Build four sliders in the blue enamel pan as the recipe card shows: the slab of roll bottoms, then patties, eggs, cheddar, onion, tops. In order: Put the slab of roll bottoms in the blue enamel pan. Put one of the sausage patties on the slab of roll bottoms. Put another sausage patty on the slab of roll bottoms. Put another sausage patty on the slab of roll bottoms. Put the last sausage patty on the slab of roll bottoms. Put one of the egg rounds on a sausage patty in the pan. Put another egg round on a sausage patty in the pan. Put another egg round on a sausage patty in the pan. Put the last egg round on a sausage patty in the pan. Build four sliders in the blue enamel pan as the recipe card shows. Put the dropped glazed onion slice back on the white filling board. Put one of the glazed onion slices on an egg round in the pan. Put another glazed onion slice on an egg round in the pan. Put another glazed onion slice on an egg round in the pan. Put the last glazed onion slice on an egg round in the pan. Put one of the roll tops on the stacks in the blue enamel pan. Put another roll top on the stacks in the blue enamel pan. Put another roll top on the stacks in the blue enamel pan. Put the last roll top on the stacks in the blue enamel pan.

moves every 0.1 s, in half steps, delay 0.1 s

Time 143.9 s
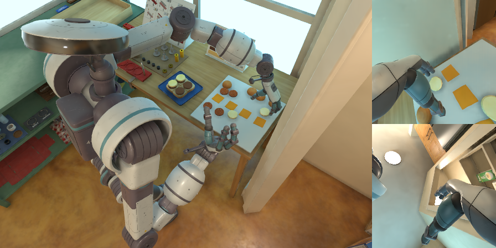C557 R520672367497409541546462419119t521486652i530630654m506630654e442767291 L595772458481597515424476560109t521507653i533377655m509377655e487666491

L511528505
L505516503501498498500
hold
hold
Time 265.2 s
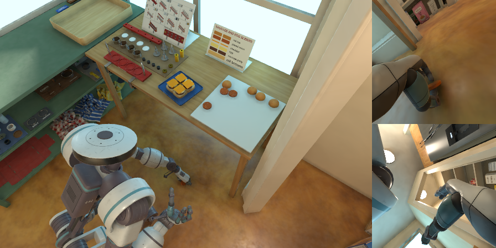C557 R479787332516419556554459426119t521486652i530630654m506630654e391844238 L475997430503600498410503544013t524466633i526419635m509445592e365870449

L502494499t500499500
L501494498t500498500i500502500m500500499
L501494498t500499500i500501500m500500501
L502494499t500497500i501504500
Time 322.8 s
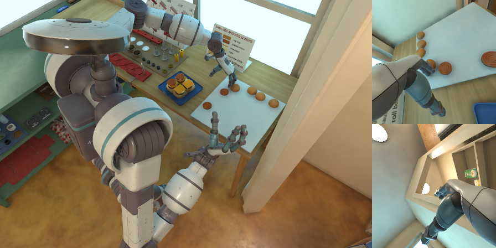C557 R530687374515419556554459426119t521486652i530630654m506630654e444761279 L541777514478597510412476540110t521507653i533377655m509377655e427675534

L501484498
L503468495
L506450487500504500500e501472502
L506442479500512500500e506470502
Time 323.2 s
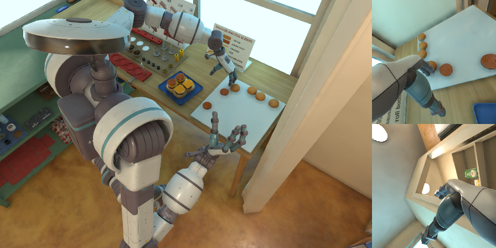C557 R530687374515419556554459426119t521486652i530630654m506630654e444761279 L542771513478597511412476541110t521507653i533377655m509377655e427672534

L508456479500532500500e511486497
L505482483499552502500e520510493
L504496485499562502500e528518489
L504498485500564500500e530518487
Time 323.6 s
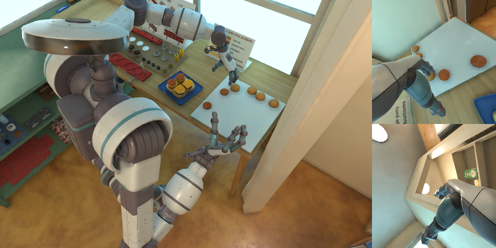C557 R530687374515419556554459426119t521486652i530630654m506630654e444761278 L543765509483597518431475568110t521507653i533377655m509377655e430672533

L506496485500562500500e535514484
L503500480499562502500e540514484
L505500481499562502500e540512482
L505502483499562502500e542510480
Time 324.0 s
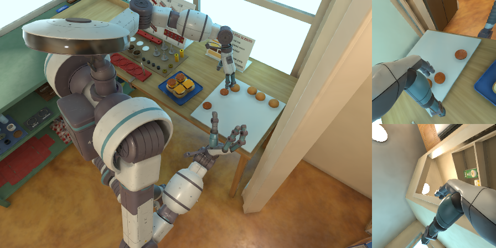C557 R530687374515419556554459426119t521486652i530630654m506630654e444761279 L544764506493597523469476592110t521507653i533377655m509377655e437675530

L504504485499562502500e541508480
L502506486502562501500e541506480
L503504488502558501500e538504481
L502506492501552502500e534502482
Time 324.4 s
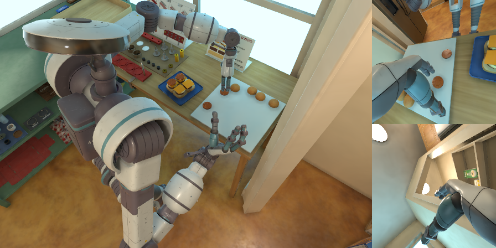C557 R530687374515419556554459426119t521486652i530630654m506630654e444761279 L545765503503597524508476597110t521507653i533377655m509377655e443676527

L503518490499532502500e526508486
L504522491
L502516492
hold
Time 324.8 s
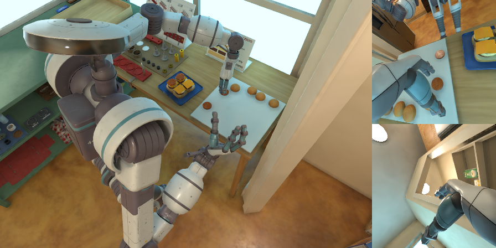C557 R530687374515419556554459426119t521486652i530630654m506630654e444761279 L546769501507597523526476593110t521507653i533377655m509377655e448678524

hold
hold
L502516501
L502532501502498501500
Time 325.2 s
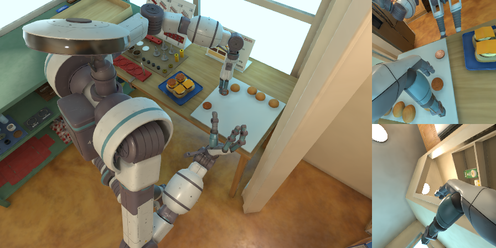C557 R530687374515419556554459426119t521486652i530630654m506630654e444761279 L546769501506597523526476594110t521507653i533377655m509377655e449678524

L501542502
L502536509
L506520518
L509508529500502500500
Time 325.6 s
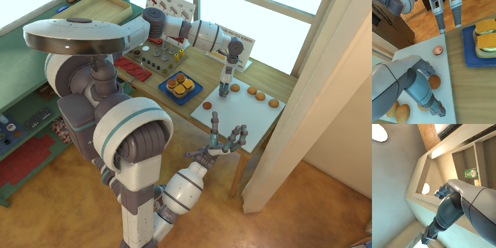C557 R530687374515419556554459426119t521486652i530630654m506630654e444761279 L547777502506597524525475594110t521507653i533377655m509377655e450682523

L516500541500512500500e518496488
L520502549500520500500e529496483
L527500555500520500500e535500476
L528502557500514500500e538504473
